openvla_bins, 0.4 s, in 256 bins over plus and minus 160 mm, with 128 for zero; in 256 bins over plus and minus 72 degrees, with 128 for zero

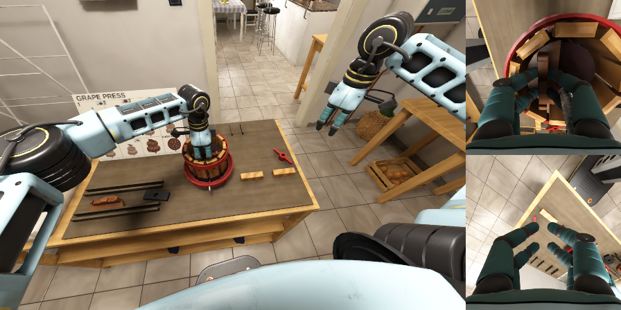R 284 -85 464, 0 62 78, -67 58 -46, 12, tips 19 -14 131, 19 14 131, -19 14 131, -19 -15 131. L -105 0 582, 0 67 74, -12 -74 66, 8, tips 19 11 131, 19 -13 131, -19 -13 131, -19 12 130. Base. Camera 1463, 0 -62 -79

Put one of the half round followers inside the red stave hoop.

128 128 128 128 128 128 26 128 128 128 128 128 128 128 128 128 128 128 128 128 121 119 128 128 128 40 128 142 132 128 108 136 128 109 136 128 146 135 128 128 128
